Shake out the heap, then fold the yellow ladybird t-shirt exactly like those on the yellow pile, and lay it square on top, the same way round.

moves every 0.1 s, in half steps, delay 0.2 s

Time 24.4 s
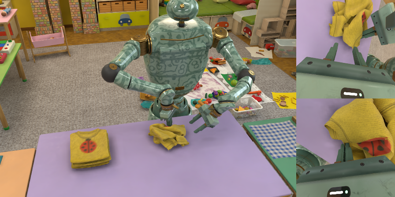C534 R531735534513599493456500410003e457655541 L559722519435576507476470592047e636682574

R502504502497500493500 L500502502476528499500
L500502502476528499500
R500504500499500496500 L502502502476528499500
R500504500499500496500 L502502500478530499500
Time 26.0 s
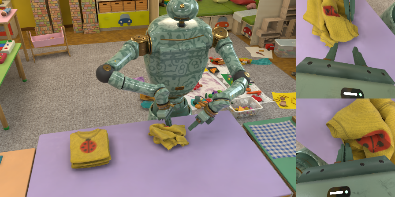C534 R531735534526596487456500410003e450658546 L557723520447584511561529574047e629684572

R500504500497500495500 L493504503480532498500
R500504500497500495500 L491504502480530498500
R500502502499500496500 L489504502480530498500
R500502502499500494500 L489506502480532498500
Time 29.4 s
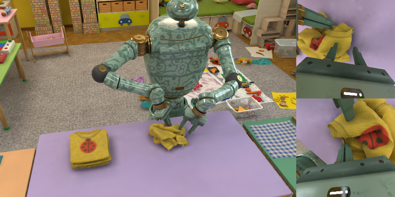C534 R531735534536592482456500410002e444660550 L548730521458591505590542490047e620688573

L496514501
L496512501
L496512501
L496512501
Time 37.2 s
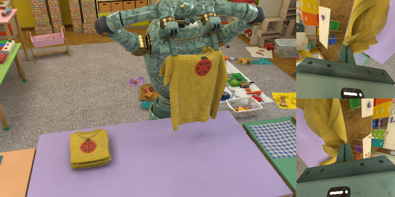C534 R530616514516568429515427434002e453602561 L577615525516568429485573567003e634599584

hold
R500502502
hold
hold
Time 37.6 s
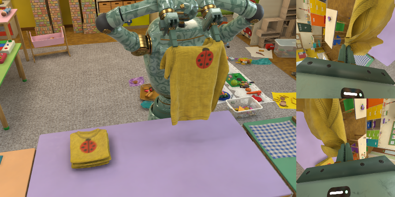C534 R530610514517565426515424437002e454601562 L577610525517564425485577562003e633598586

hold
hold
hold
hold
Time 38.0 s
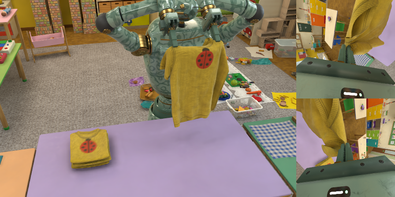C534 R530610514517565426515424437002e454601562 L577610525517564425485577562003e633598585

hold
hold
hold
hold
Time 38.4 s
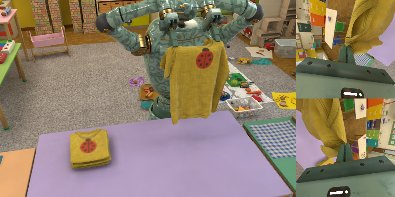C534 R530610514517565426515424437002e454601562 L577610525517564425485577562003e633598585

hold
hold
hold
hold
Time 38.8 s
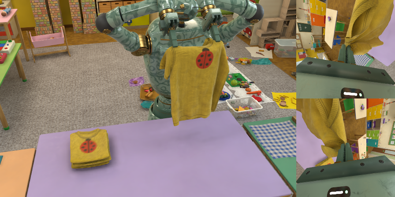C534 R530610514517565426515424437002e454601562 L577610525517564425485577562003e633598585

hold
hold
hold
hold
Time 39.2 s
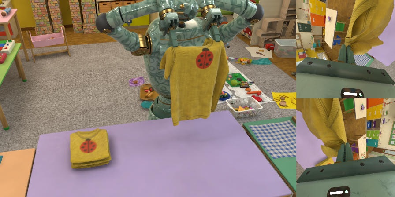C534 R530610514517565426515424437002e454601562 L577610525517564425485577562003e633598585

hold
hold
hold
hold
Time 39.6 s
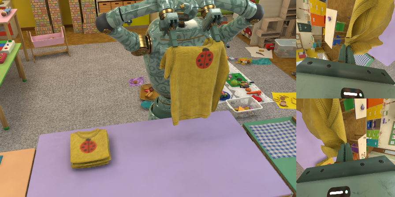C534 R530610514517565426515424437002e454601562 L577610525517564425485577562003e633598585

hold
R498500502 L504502503
R494496499 L506496501
R493472494 L509472498
R494446489498502500500 L509446494
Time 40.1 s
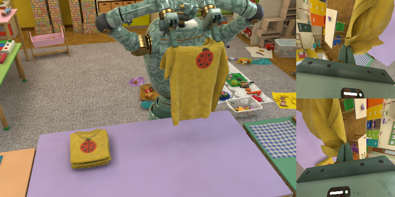C534 R530610514517565426515424437002e454601562 L577609525517564425485577562003e634598586

R499432485e530484494 L510434490
R502452480498500500500e528498483 L512454482
R504568470 L510566471
R503676468 L507674469e549578453
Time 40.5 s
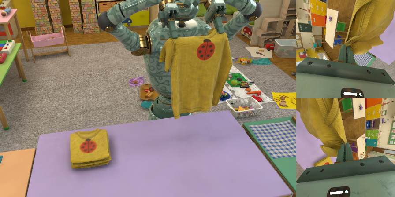C534 R529599511517565426514424437002e457599562 L579598523517565426485576563003e631595587

R501664486 L503660486e542568464
R495564515 L497560514
R491412541 L493410542
R491314545 L492314547
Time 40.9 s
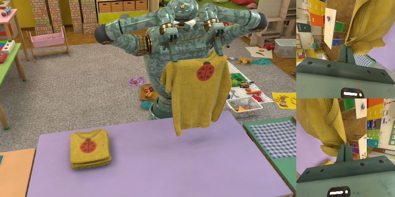C534 R530624507517564425514423437002e452611556 L580623519517564425485577562003e638606581

R497344524 L497346526
R504448493 L504450491
R507592458 L509592459e524550462
R505690454 L509688455
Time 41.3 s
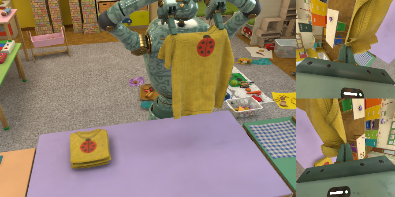C534 R529596513517564425514424437002e458598562 L579596524517564425485577562003e631594588

R502662482 L504658482
R497572516 L497570514
R492490537 L492488537
R492454537 L492450539
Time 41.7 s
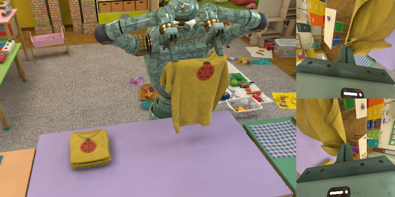C534 R530624506517564425514423438002e452611555 L580624518517564425485577562003e638607580

R495456525 L495454525
R497472514 L499472514
R499488506 L501488506
L499496504
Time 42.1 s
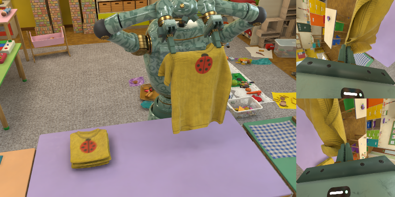C534 R528616513517564425514423437002e452606559 L579615525517564425485577563003e637600585

hold
hold
hold
hold
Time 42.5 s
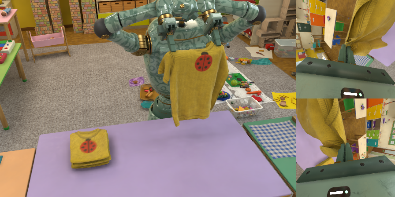C534 R528615513517564425514423437002e452606559 L579615525517564425485577562003e636600585

hold
hold
hold
hold
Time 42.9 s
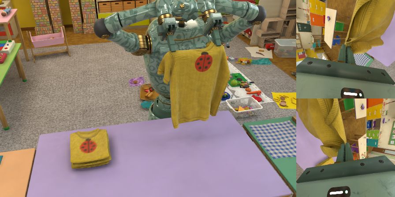C534 R528615513517564425514423437002e452606559 L579615525517564425485577562003e636600585

hold
hold
hold
hold
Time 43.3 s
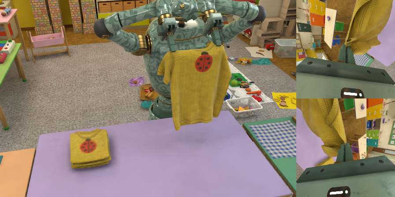C534 R528615513517564425514423437002e452606559 L579615525517564425485577562003e636600585

hold
hold
hold
hold
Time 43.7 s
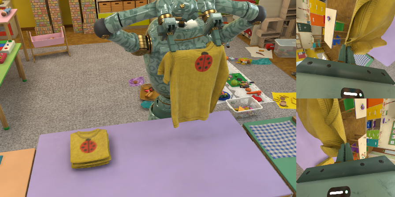C534 R528615513517564425514423437002e452606559 L579615525517564425485577562003e636600585

hold
hold
hold
hold
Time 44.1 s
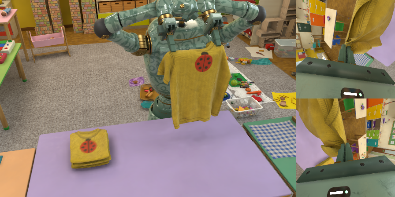C534 R528615513517564425514423437002e452606559 L579615525517564425485577562003e636600585

hold
hold
hold
hold
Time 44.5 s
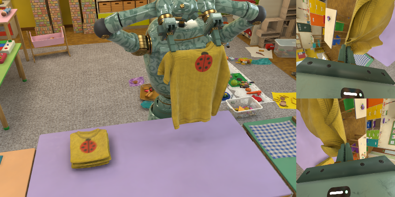C534 R528615513517564425514423437002e452606559 L579615525517564425485577562003e636600585

hold
hold
hold
hold
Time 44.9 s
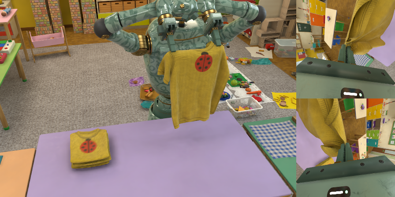C534 R528615513517564425514423437002e452606559 L579615525517564425485577562003e636600585

hold
hold
hold
hold
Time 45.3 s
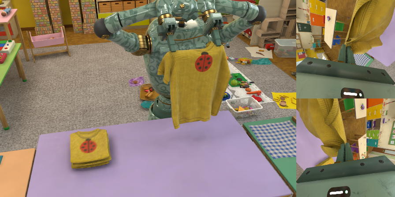C534 R528615513517564425514423437002e452606559 L579615525517564425485577562003e636600585

hold
hold
hold
hold
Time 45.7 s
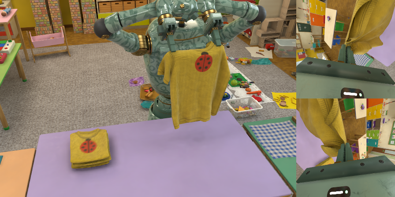C534 R528615513517564425514423437002e452606559 L579615525517564425485577562003e636600585

hold
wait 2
B497500500
B487500500
B472500500
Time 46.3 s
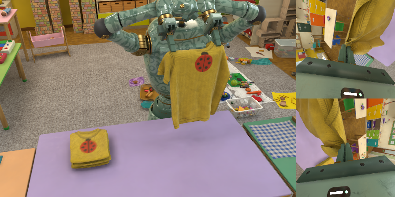C534 R528615513517564425514423437002e452606559 L579615525517564425485577563003e636600585

B457500499
B448500499
R496498507 B446500499
B452500500
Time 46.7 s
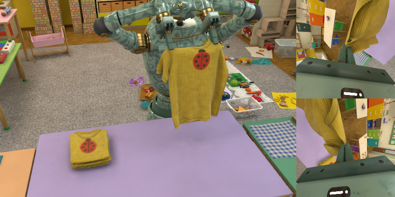C534 R525615526517564425514423437002e448606575 L575615538517564425485576563003e633600601

B464500500
B479500500
hold
hold
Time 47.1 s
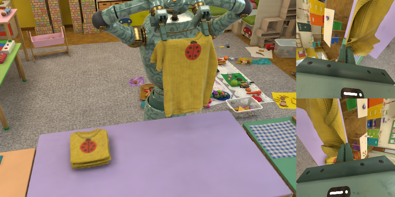C534 R521615545517564425514423438002e444606591 L571614557517564425485577562003e629600617

hold
L502500502
hold
hold
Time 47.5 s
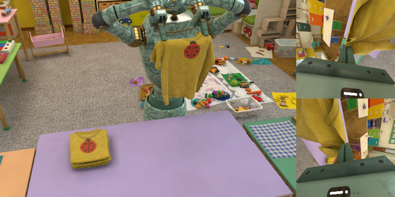C534 R521615545517564425514423437002e444606591 L571615556517564425485576563003e629600617

hold
hold
R501508525506500501500 L501508525506500501500
R502518549512500502500 L502520549512500502500
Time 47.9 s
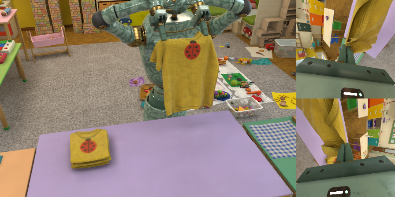C534 R521615545517564425514423437002e444606591 L571615557517564425485577563003e629600617

R503532572519500506500 L503534572520500504500
R504546587525500507500 L505546585525500505500
R507558585529500508500 L507556583529500506500
R507564575531500507500 L508564577530500504500
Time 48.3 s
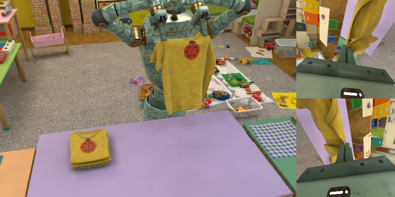C534 R521620556516572432516430430002e444602595 L571620568515572432484570570003e633597622

R510570561529500506500 L511570564530500504500
R511578553527500508500 L512578551529500506500e527522497
R513586546527500508500 L513586544527500506500e526534485
R512594539527500506500 L515592538525500505500e526538483
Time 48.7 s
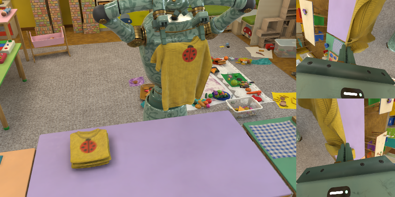C534 R523633571512584448519446418002e446600595 L573633583512585448481553582003e638598624

R508596528527500506500 L508594528525500505500
R504596519527500506500 L504598519527500506500
R500596510525500505500 L502596511525500505500
R498596508525500505500 L501596506525500505500
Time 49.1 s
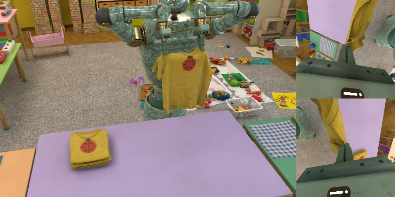C534 R526650578509592463521462410002e449603590 L576650589508592462479538590003e643605621

R498596508525500505500 L499596506525498505500
R499592504523500507500 L499592504523498505500
R500576500519500506500 L502576500520500504500e505562477
R500556500514500503500 L502556500514500503500e503546484
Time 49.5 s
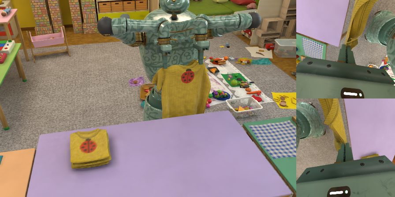C534 R526670579505598481522480404002e452613582 L576670591505598481478520595003e645618614

R500530502 L500530500508500502500
R498510502502500500500
hold
hold
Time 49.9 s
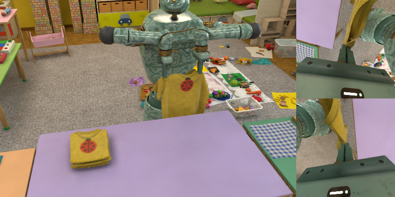C534 R526682579502600491523491403002e453621577 L576682591502600492477508597003e646629610

hold
hold
hold
hold
